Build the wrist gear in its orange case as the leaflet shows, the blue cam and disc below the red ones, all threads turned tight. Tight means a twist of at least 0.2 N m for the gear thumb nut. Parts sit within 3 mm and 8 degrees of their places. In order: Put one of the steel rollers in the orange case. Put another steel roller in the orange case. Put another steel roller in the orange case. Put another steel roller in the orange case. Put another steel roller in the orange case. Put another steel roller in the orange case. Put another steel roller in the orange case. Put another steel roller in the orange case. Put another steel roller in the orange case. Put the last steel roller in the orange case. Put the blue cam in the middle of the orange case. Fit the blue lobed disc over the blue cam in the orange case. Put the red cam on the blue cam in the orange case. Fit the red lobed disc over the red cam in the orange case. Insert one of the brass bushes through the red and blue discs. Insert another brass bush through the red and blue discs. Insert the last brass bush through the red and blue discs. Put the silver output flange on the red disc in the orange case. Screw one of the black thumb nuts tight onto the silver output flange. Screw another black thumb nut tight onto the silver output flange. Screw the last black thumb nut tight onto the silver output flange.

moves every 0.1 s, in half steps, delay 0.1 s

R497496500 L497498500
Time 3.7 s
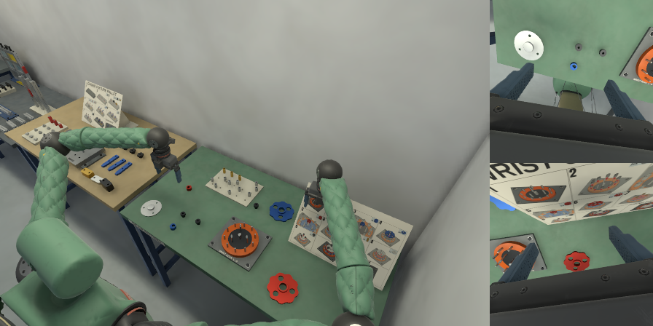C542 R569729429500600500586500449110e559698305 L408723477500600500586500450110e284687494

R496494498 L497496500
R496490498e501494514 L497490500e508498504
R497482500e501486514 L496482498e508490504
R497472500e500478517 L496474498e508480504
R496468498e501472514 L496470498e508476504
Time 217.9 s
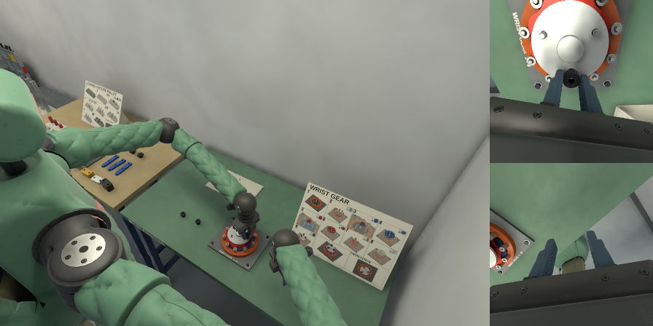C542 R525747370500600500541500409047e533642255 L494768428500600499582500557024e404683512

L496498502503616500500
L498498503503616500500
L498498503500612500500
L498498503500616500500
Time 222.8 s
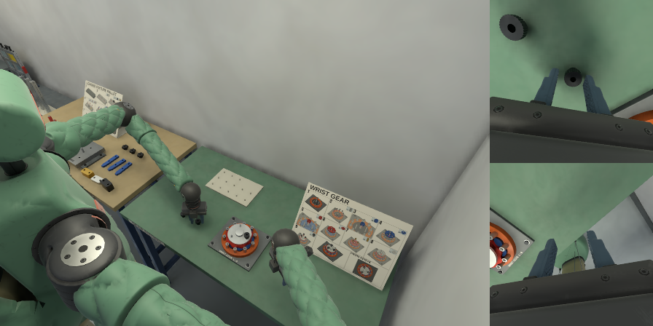C542 R525747370500600500541500409047e533642254 L433786461500600500600500501040e349676536

hold
hold
hold
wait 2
L497478498
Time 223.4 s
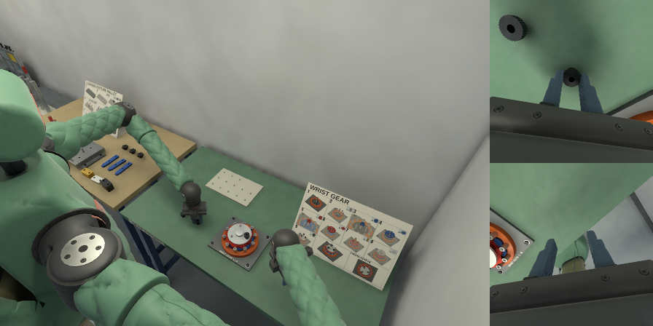C542 R525747371500600500541500409047e533642254 L433786461500600500600500501025e349676536

L497458498498496499500e504478505
L505446496498478499500
L514448495500456500500
L522456491500436500500
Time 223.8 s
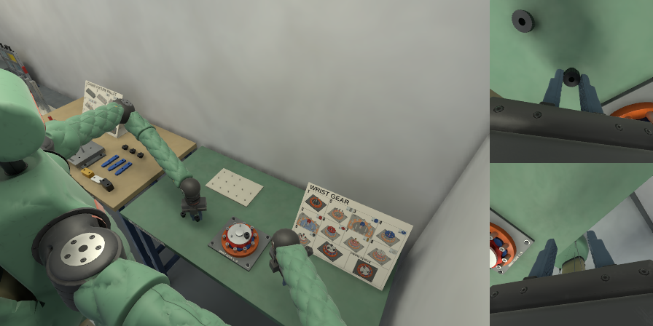C542 R525747371500600500541500409047e533642254 L434778460500600499599500512025e348673537

L531464489500422500500
L535472487500418500500e523528487
L539476485500416500500e528528486
L541478486501416498500
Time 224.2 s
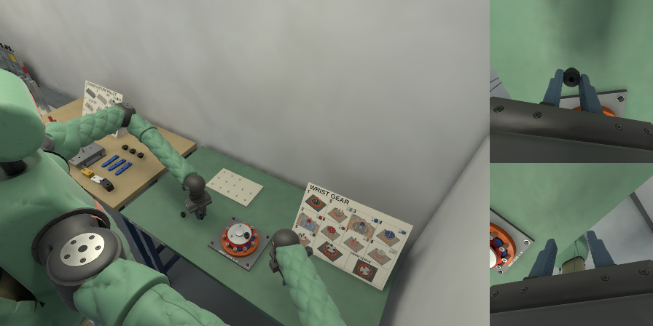C542 R525747371500600500541500409047e533642254 L441771458500600499578501562025e349677536

L541480486501418498500
L541482486500418500500
L541482486500418500500e533534480
L542484485500418500500e536534480
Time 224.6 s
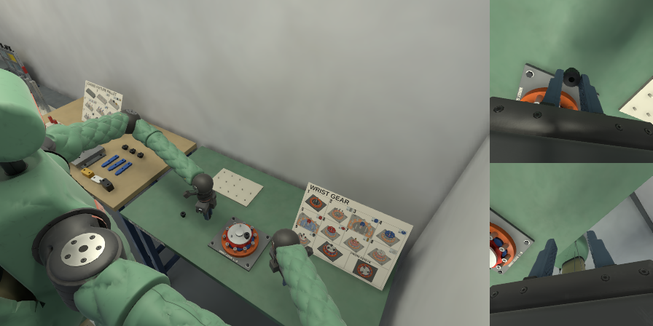C542 R525747371500600500541500409047e533642254 L451767455500600499528501596025e353684532

L541484486501420498500e533536477
L542484485500416500500e535538474
L542480485500416500500
L542482485500418500500
